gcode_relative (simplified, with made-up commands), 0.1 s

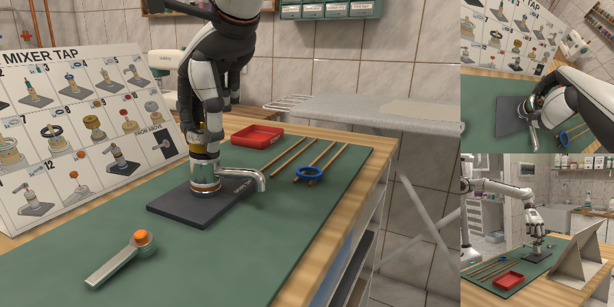R 601 357 122, 0 1 -100, 94 -35 -1, 53, tips 22 29 177, 34 103 178, 9 103 178, -14 57 93, -30 56 84. Camera 181 697 296, 68 -65 -35, -69 -72 -2

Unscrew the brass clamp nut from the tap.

G91 G1 X0.3 Y0.1 Z-0.1 A-0.1 B-0.1 C-8.6 S53.1
